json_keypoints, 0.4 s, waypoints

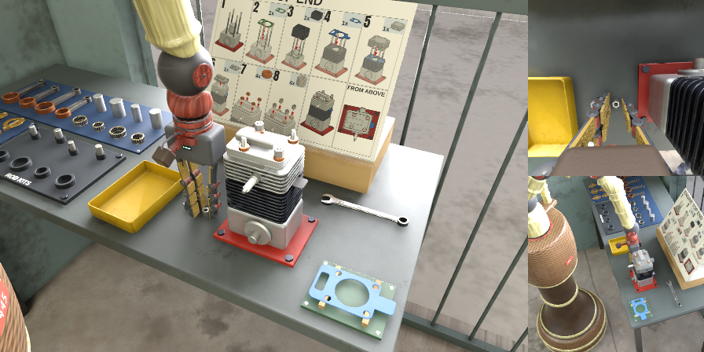R 468 246 24, 0 0 -100, 71 -71 0, 24. Camera 403 -329 542, 24 75 -62, 95 -31 -1
{"arm": {"points": [467.4, 246.3, 143.6, 451.9, 261.8, 23.6, 483.2, 230.5, 23.7]}}

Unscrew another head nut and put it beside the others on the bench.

{"arm": {"points": [467.6, 246.7, 253.4, 454.6, 264.2, 133.3, 480.8, 228.6, 133.4]}}
